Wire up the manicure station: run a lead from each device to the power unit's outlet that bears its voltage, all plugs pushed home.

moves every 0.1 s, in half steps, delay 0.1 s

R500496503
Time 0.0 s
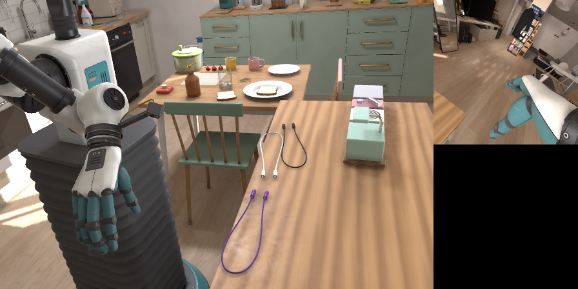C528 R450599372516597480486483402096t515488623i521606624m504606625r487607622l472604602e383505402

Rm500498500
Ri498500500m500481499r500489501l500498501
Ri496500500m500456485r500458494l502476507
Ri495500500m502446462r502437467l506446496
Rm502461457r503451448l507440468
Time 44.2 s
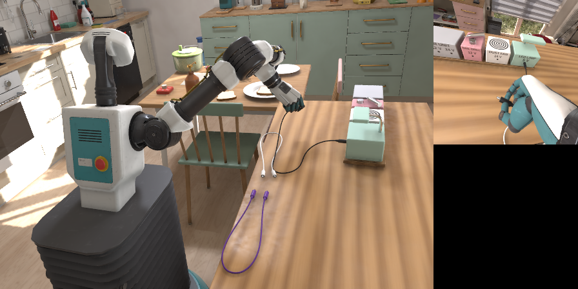C528 R562643575517593533571511431000t518536606i519557607m507545563r490542556l478542551e513568505

hold
hold
B502499500
B507497500
B513495500
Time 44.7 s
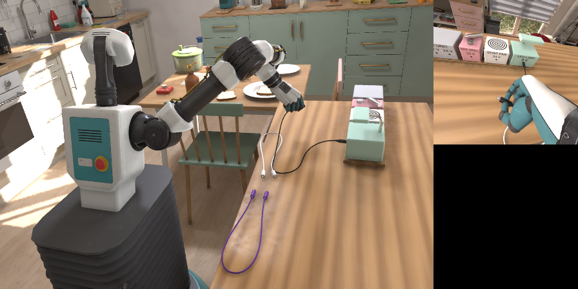C528 R562642575517593533571512431000t518536606i519557607m507545563r490542556l478542551e514568506

B520493500
B526490500
B532488500
B537486501
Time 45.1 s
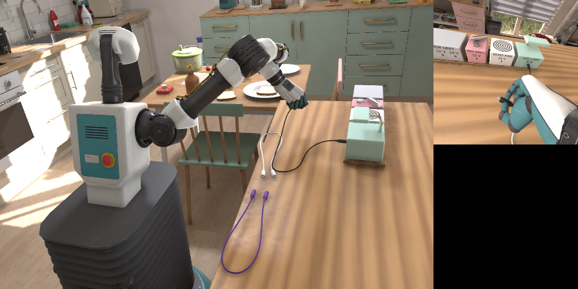C528 R568643582517593533571512431000t518536606i519557607m507545563r490542556l478542551e520568515

B541484501
B544483500
B547482500
B550481500
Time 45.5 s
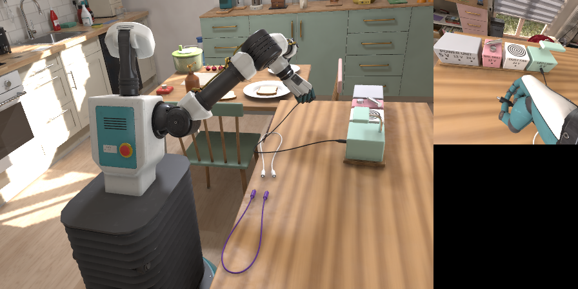C528 R580643597517593533571512431000t518536606i519557607m507545563r490542556l478542551e532568530

B551481501
B552480500
B550481500
B549481500
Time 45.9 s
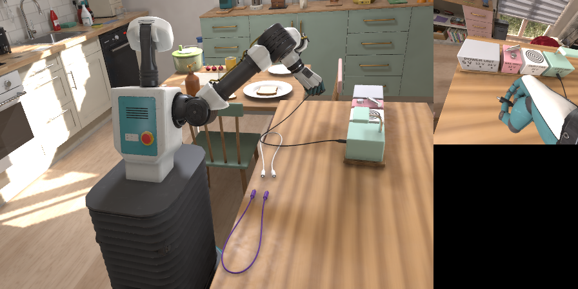C528 R594643615517593533571511431000t518536606i519557607m507545563r490542556l478542551e546568547

B547482501
B544483501
Rt502520487i505479484r500501500 B541485500
B536487500
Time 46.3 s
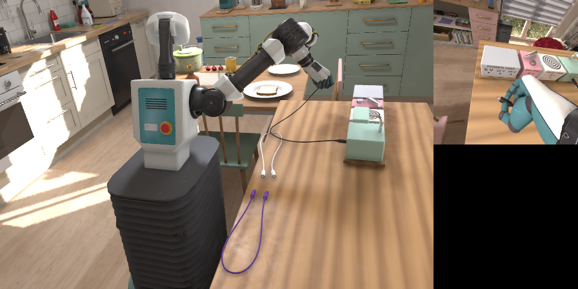C528 R607643631517593533572512431000t518536606i519557607m507545563r490542556l478542551e559568563

B531488500
B525490500
B518493500
B512495500
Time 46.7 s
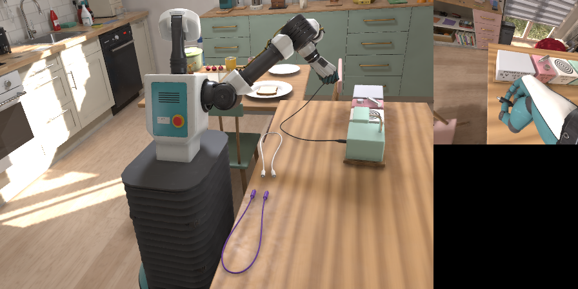C528 R615643641517593533571512431000t518536606i519557607m507545563r490543556l478542551e566568571

hold
hold
hold
hold
